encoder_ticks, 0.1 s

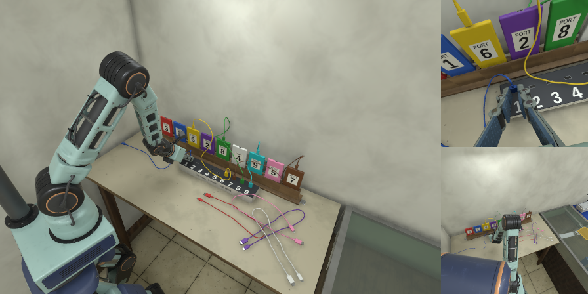R joints 13 36 24 134 12 -30 -24, 548 95 68, 66 15 -73, 22 -97 0, 15. Torso joints 347. Base. Camera -19 -635 865, 57 53 -62, 70 -72 3
2200,2455,2324,3571,2185,1702,1771,15,347,0,0,2048

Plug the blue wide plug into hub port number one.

2193,2445,2318,3564,2198,1733,1767,0,347,0,0,2048
